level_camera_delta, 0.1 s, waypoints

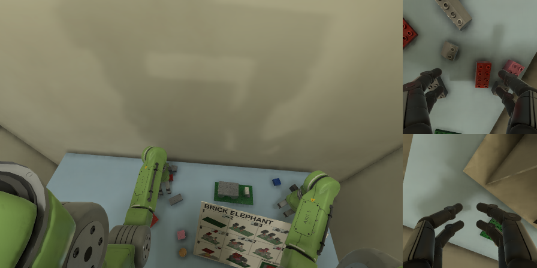R 364 799 194, 0 100 0, -91 0 -41, 24, tips 18 -20 146, 18 20 146, -18 20 146, -18 -19 146. L -178 874 337, 1 100 0, -15 0 99, 102, tips 18 59 147, 18 -59 147, -18 -58 146, -18 58 147. Base. Camera 929, 0 81 58, 100 0 0

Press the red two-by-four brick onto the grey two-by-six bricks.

R501500500500500500501t500500500i500500500m500500500r500501500 L501529501499500501501t500500500i500499500m500500500r500500500 B500500500
